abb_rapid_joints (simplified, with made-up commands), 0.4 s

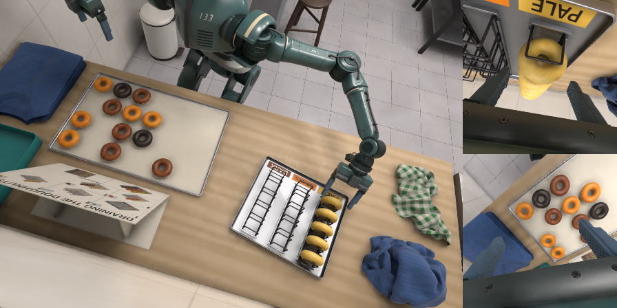R joints 140 42 -108 105 -51 97 -121, 377 -176 1107, 0 0 -100, 0 100 0, 110. L joints 96 121 -102 75 120 -50 -48, 238 758 872, 67 13 -73, -19 98 0, 86. Torso joints 308. Base. Camera 701 555 1738, -37 -19 -91, -62 78 9
T_ROB_R: MoveAbsJ [139.7,41.9,-108.5,104.7,-51.3,97.2,-120.9], v10, fine, tool0;
T_ROB_R: g_MoveTo 110.0;
T_ROB_L: MoveAbsJ [96.3,121.5,-102.2,75.0,119.8,-49.6,-48.3], v10, fine, tool0;
T_ROB_L: g_MoveTo 86.0;
Set_torso [308.3];
Set_base [0.0,0.0,0.0];

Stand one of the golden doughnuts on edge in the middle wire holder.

T_ROB_R: MoveAbsJ [139.7,41.9,-108.5,104.6,-51.3,97.2,-120.9], v10, fine, tool0;
T_ROB_L: MoveAbsJ [89.7,119.9,-88.3,83.2,113.3,-54.0,-44.9], v300, fine, tool0;
Set_base [-0.1,0.1,0.0];
